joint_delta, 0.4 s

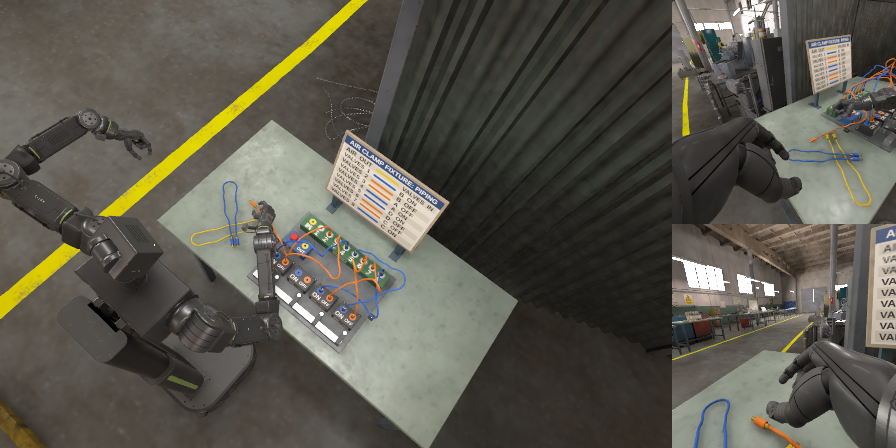R joints 25 19 -45 98 26 -32 57, 541 55 132, 13 77 -63, 96 5 26, 14, tips 12 20 104, 13 58 105, 5 36 62, -8 34 56, -18 32 50. L joints 58 108 -64 104 144 -59 -21, 373 420 315, -14 -55 -82, -97 26 0, 14, tips 12 -20 104, 13 -58 105, 5 -36 62, -8 -34 55, -18 -33 50. Torso joints 848. Base. Camera 52 -545 1652, 38 19 -90, 63 -77 10

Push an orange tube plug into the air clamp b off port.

R503364534299420453552500t500500500i500500500m500500500r500501499l500500500 L500500500501500500501501t500501500i500500500m500500500r500500500l500500500 B500500500
